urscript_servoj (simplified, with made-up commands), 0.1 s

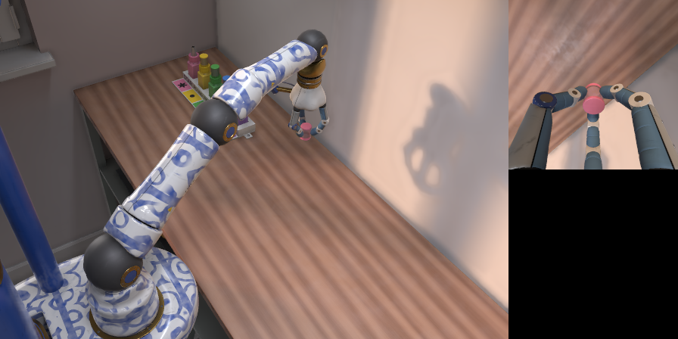R joints -17 53 -1 37 0 89 6, 654 181 235, 2 1 -100, 98 19 2, 23, tips 0 -18 146, 17 9 146, -18 10 146. Torso joints 575. Base. Camera -38 -671 1110, 39 62 -69, 85 -52 1
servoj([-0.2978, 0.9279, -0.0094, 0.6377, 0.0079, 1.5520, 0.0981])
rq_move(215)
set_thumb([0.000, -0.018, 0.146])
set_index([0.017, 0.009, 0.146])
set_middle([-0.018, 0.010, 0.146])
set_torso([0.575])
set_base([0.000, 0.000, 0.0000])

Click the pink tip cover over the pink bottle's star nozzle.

servoj([-0.2988, 0.9266, -0.0097, 0.6396, 0.0074, 1.5513, 0.0989])
rq_move(241)
set_thumb([0.000, 0.000, 0.137])
set_index([-0.006, -0.003, 0.132])
set_middle([0.006, -0.002, 0.131])
set_base([-0.001, 0.031, -0.0002])
